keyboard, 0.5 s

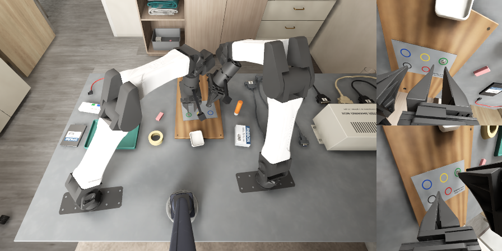R 87 581 490, -48 87 -10, -87 -49 -9, 0. L 13 578 455, -2 98 20, -99 1 -16, 24. Camera 632, 0 84 55, 100 0 0

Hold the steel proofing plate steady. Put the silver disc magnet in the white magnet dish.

R> a3 f5 L> a2 f8 s2 k1 e1 j1
